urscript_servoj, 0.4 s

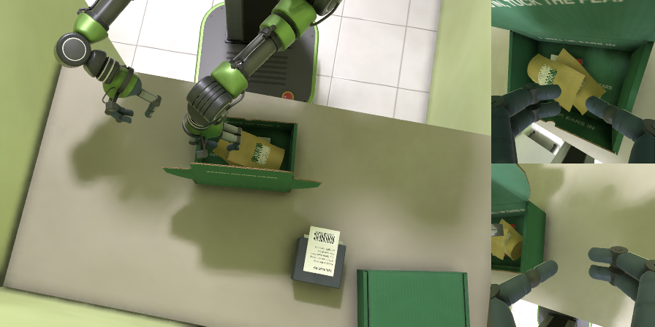R joints 31 -7 100 59 -102 52, 461 -266 154, 45 26 -85, 12 -97 -23, 34, tips 0 -26 129, 12 25 131, -12 25 131. L joints -38 15 78 6 -73 126, 508 -52 129, 19 40 -90, 8 -92 -39, 27, tips 0 23 130, 12 -22 130, -12 -21 130. Torso joints 767. Base. Camera 777 32 1383, -18 -2 -98, -9 100 0
servoj([0.5370, -0.1293, 1.7396, 1.0369, -1.7786, 0.9150]) # right
rq_move(186) # right
set_thumb([0.000, -0.026, 0.129]) # right
set_index([0.012, 0.025, 0.131]) # right
set_middle([-0.012, 0.025, 0.131]) # right
servoj([-0.6649, 0.2689, 1.3527, 0.1044, -1.2811, 2.1904]) # left
rq_move(200) # left
set_thumb([0.000, 0.023, 0.130]) # left
set_index([0.012, -0.022, 0.130]) # left
set_middle([-0.012, -0.021, 0.130]) # left
set_torso([0.767])
set_base([0.000, 0.000, 0.0000])

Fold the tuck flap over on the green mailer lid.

set_middle([-0.012, 0.025, 0.130]) # right
servoj([-0.6564, 0.2601, 1.4057, 0.1310, -1.3105, 2.1829]) # left
rq_move(198) # left
set_index([0.012, -0.022, 0.131]) # left
set_middle([-0.012, -0.022, 0.131]) # left
set_base([0.000, 0.000, -0.0001])
